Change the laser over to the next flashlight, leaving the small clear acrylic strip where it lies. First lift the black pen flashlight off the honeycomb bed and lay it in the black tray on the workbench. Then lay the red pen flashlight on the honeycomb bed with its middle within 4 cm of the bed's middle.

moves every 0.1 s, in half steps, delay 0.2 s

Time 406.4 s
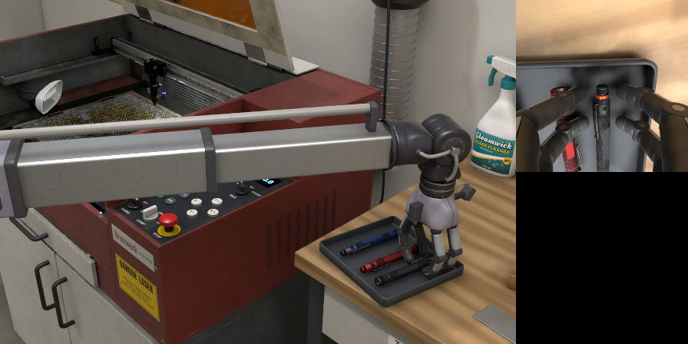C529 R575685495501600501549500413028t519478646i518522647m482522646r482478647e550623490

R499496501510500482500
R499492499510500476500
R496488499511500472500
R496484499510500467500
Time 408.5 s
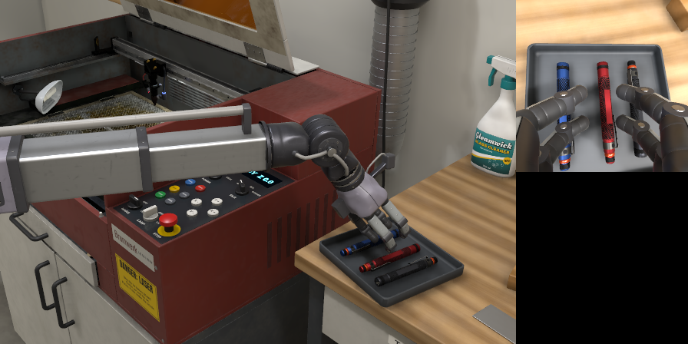C529 R557676501551585511545484412028t519478646i518522647m482522646r482478647e502623489

R507526490501498530500
R507526493500498534500
R504524496496498535500
R504520499493498535500
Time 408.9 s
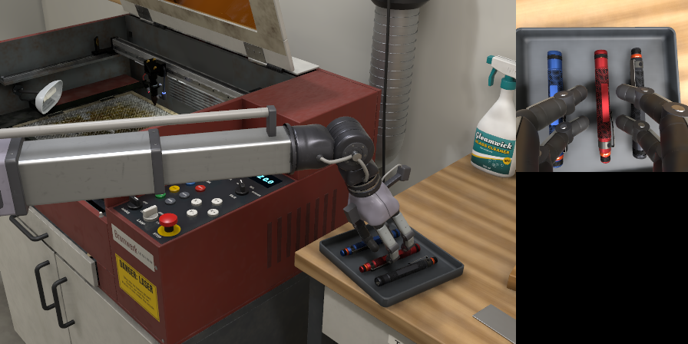C529 R558681499532594512548495413028t519478646i518522647m482522646r482478647e514623487

R504514499489500531500
R504508501489500525500
R503506503490500521500
R501502501490500516500
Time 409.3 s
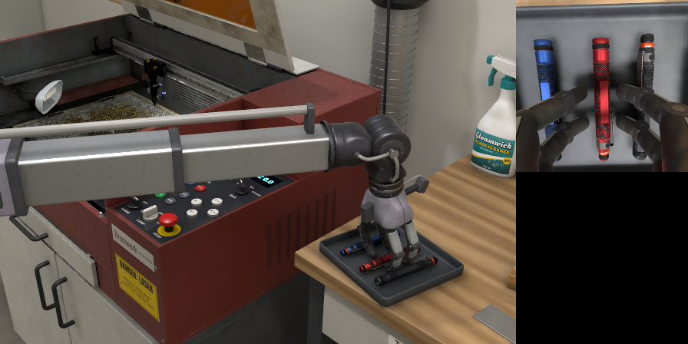C529 R558684498509599505549500413028t519478646i518522647m482522646r482478647e528623490

R501502501492500511500
R500500500496500507500
hold
hold
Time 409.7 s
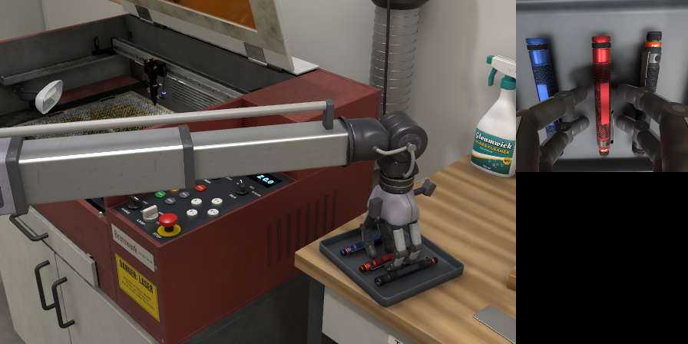C529 R558685499500600500549500413028t519478646i518522647m482522646r482478647e534623494

hold
hold
Rt500503500i500495500m500496500r500504500
Rt500504500r500505500
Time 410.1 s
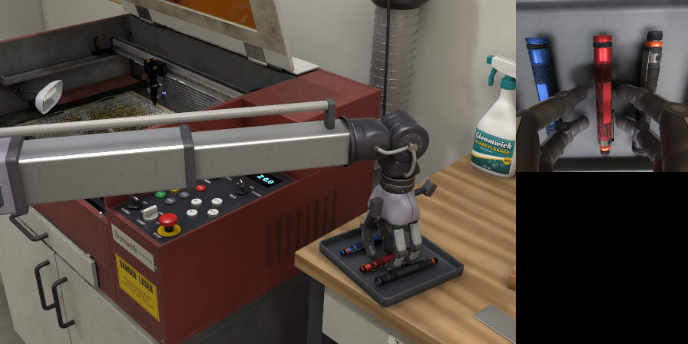C529 R558685498500600500549500413028t519478646i518522647m482522646r482478647e534623494

Ri500495500m500496500
Rt500504500i500495500m500496500r500505500
Rt500504500i500495500m500496500r500505500
Ri500495500m500496500r500505500
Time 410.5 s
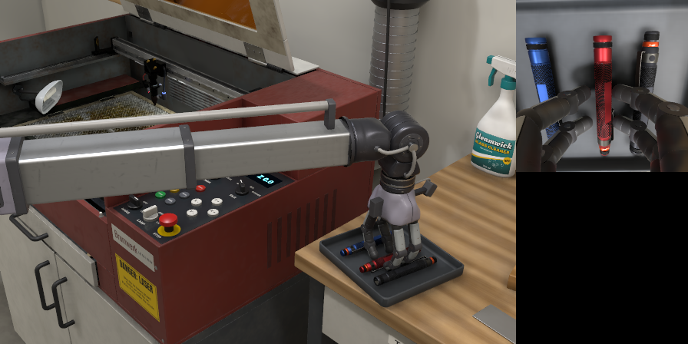C529 R558685498500600500549500413019t519482646i518517647m482518646r482482647e534623494

Rt500504501i500494500m500495500r500505500
Rt500501500i500496499m500498499r500503499
Rt500504498i500491496m500493497r500507497
Rt500505497i500490495m500492497r500509496
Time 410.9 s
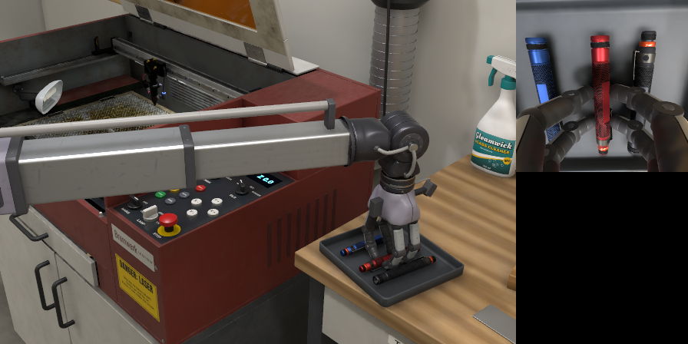C529 R558685498500600500549500413014t519485647i518515648m482516647r482485647e534623494

R501500501499500499500i500491496m500493498r500508497
R500500503496500496500m500494498
R500500503492500492500
R499498501486500489500
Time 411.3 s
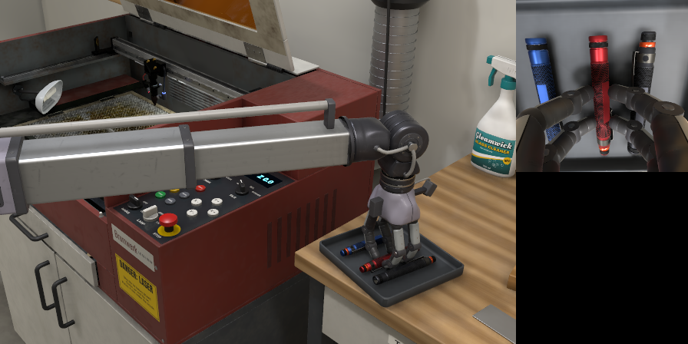C529 R558685499501600499549498413012t518485646i518514647m482515646r482486646e533623495

R499496501482500484500
R497492503480500480500
R497488503477500477500
R499482501476500479500
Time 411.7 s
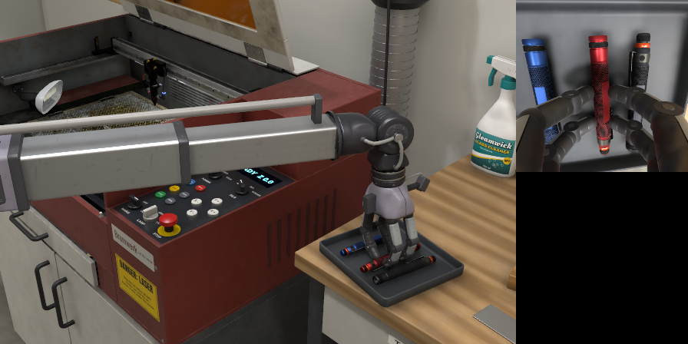C529 R558684499513598486548482414012t519485646i518514647m482515646r482486646e527623502

R497478503475500477500
R497474503475500477500
R497474503479498479500
R499476501483498483500
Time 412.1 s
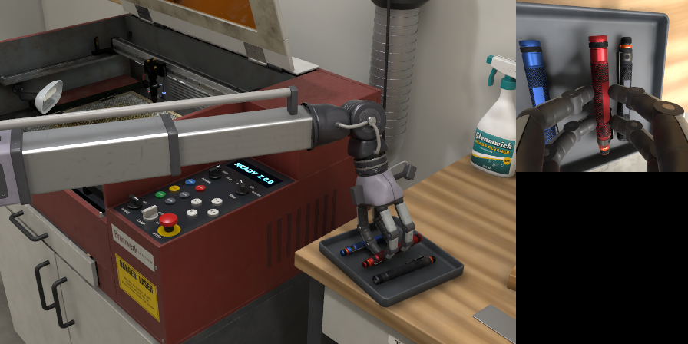C529 R558679499529590468543458420012t519485646i518514647m482515646r482486646e517623511

R499482501487500487500
R500490503
hold
hold
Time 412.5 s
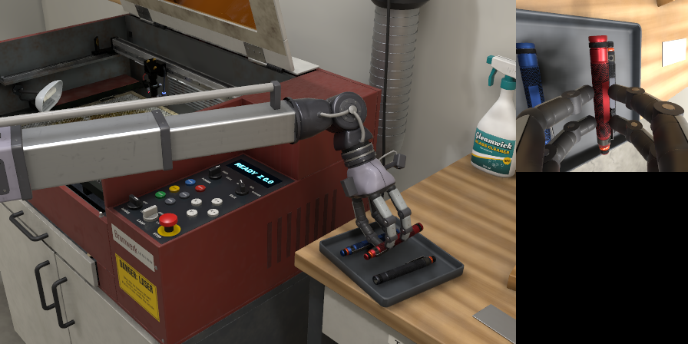C529 R558675499537584460539447425012t519485646i518514647m482515646r482486646e512623515

R499498499
R499490499e501490501
R500476500e501476501
R500462500e501464501
R500452500e500458503
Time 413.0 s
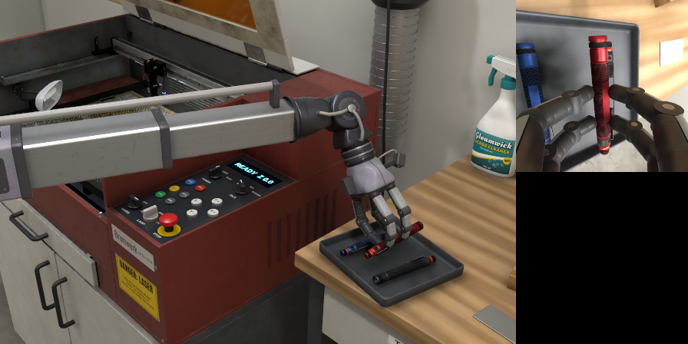C529 R558673499537584460539447425012t519485646i518514647m482515646r482486646e512621515

R500444500e497456506
R500442500e496456507
R500446500e499456504
R500448500e501458501
